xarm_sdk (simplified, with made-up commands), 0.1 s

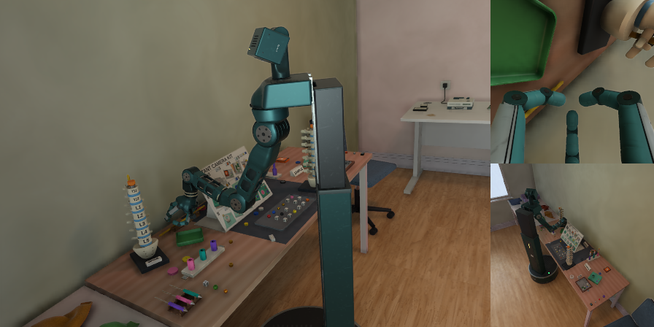R 586 -155 84, 76 14 -64, 64 7 77, 24, tips 0 -20 137, 18 10 136, -17 10 136. Base. Camera -18 1266 841, 15 -93 -33, -99 -12 -12
arm.set_servo_cartesian([586.4, -154.7, 83.8, 129.8, -2.4, 98.8])
arm.set_gripper_position(138)
arm.move_thumb(0.0, -20.5, 136.7)
arm.move_index(17.6, 10.2, 136.4)
arm.move_middle(-17.5, 10.1, 136.3)
base.move(0.0, 0.0, 0.0)

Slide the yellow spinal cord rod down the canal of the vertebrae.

arm.set_servo_cartesian([588.2, -152.4, 82.5, 130.5, 2.7, 107.3])
arm.set_gripper_position(141)
arm.move_thumb(0.0, -20.6, 136.9)
arm.move_index(17.7, 10.6, 136.5)
arm.move_middle(-18.0, 9.8, 136.4)
base.move(-0.2, 0.0, 0.0)
